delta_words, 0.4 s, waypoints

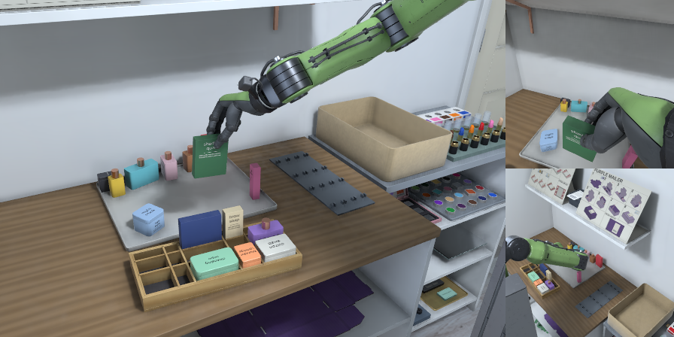R -69 421 899, -44 89 -10, -42 -11 90, 15, tips 15 33 125, 21 64 126, 4 63 125, -10 40 66. Base. Camera 662, 1 48 88, 100 -2 0

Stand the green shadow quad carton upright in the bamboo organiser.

R right 108 up 2 near 34 tipnear 4 tipright 5 close 15t499511497i500495499m500494497r500500500 B500500500
